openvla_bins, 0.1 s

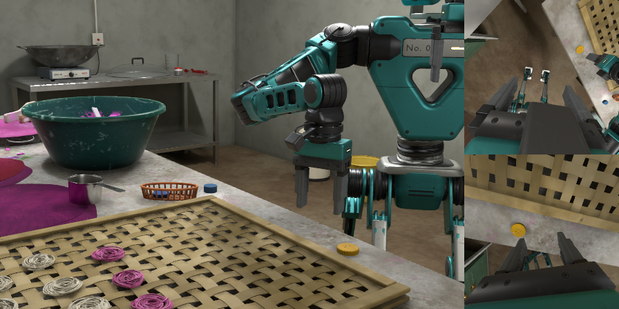R 163 91 1025, -1 97 24, -86 -13 50, 62. L 412 -139 969, -1 97 23, -98 -5 17, 94. Camera 405, 1 -97 -23

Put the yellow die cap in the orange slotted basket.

139 138 122 127 133 129 168 128 128 128 128 128 128 255
